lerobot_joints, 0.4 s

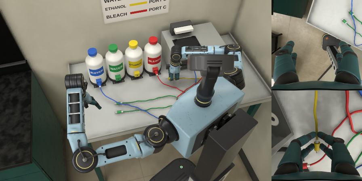R joints 57 58 -73 103 71 -83 -102, 457 -263 46, 1 0 -100, -83 56 0, 1, tips 18 -8 131, 19 9 131, -19 14 130, -19 -13 130. L joints 101 77 -77 108 -80 112 -57, 409 366 316, 0 0 -100, 0 -100 0, 112, tips 19 66 131, 19 -66 131, -19 -66 131, -19 66 131. Torso joints 770. Base. Camera -270 556 1325, 50 -35 -79, -62 -79 -4
{"right_j1.pos": 57.4, "right_j2.pos": 57.6, "right_j3.pos": -73.1, "right_j4.pos": 102.8, "right_j5.pos": 70.8, "right_j6.pos": -82.6, "right_j7.pos": -102.4, "right_grip.pos": 1, "right_thumb_x.pos": 18.5, "right_thumb_y.pos": -8.2, "right_thumb_z.pos": 131.4, "right_index_x.pos": 18.6, "right_index_y.pos": 8.7, "right_index_z.pos": 131.2, "right_middle_x.pos": -18.6, "right_middle_y.pos": 13.8, "right_middle_z.pos": 130.1, "right_ring_x.pos": -18.6, "right_ring_y.pos": -12.6, "right_ring_z.pos": 130.2, "left_j1.pos": 100.7, "left_j2.pos": 76.8, "left_j3.pos": -76.8, "left_j4.pos": 107.9, "left_j5.pos": -79.9, "left_j6.pos": 111.7, "left_j7.pos": -56.7, "left_grip.pos": 100, "left_thumb_x.pos": 18.6, "left_thumb_y.pos": 66.1, "left_thumb_z.pos": 131.0, "left_index_x.pos": 18.6, "left_index_y.pos": -66.1, "left_index_z.pos": 131.0, "left_middle_x.pos": -18.6, "left_middle_y.pos": -66.1, "left_middle_z.pos": 131.0, "left_ring_x.pos": -18.6, "left_ring_y.pos": 66.1, "left_ring_z.pos": 131.0, "t1.pos": 769.6, "forward.pos": 0.0, "left.pos": 0.0, "turn_left.pos": 0.0}

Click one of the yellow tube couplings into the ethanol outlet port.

{"right_j1.pos": 62.8, "right_j2.pos": 49.4, "right_j3.pos": -68.5, "right_j4.pos": 107.0, "right_j5.pos": 73.2, "right_j6.pos": -94.4, "right_j7.pos": -67.8, "right_grip.pos": 0, "right_thumb_x.pos": 18.5, "right_thumb_y.pos": 25.3, "right_thumb_z.pos": 107.8, "right_index_x.pos": 18.6, "right_index_y.pos": -35.2, "right_index_z.pos": 91.9, "right_middle_x.pos": -18.6, "right_middle_y.pos": -29.2, "right_middle_z.pos": 97.3, "right_ring_x.pos": -18.6, "right_ring_y.pos": 29.4, "right_ring_z.pos": 96.4, "left_j1.pos": 100.7, "left_j2.pos": 76.8, "left_j3.pos": -76.8, "left_j4.pos": 107.8, "left_j5.pos": -79.9, "left_j6.pos": 111.6, "left_j7.pos": -56.7, "left_grip.pos": 100, "left_thumb_x.pos": 18.6, "left_thumb_y.pos": 66.1, "left_thumb_z.pos": 131.0, "left_index_x.pos": 18.6, "left_index_y.pos": -66.1, "left_index_z.pos": 131.0, "left_middle_x.pos": -18.6, "left_middle_y.pos": -66.1, "left_middle_z.pos": 131.0, "left_ring_x.pos": -18.6, "left_ring_y.pos": 66.1, "left_ring_z.pos": 131.0, "t1.pos": 769.6, "forward.pos": -0.1, "left.pos": -0.2, "turn_left.pos": 0.0}
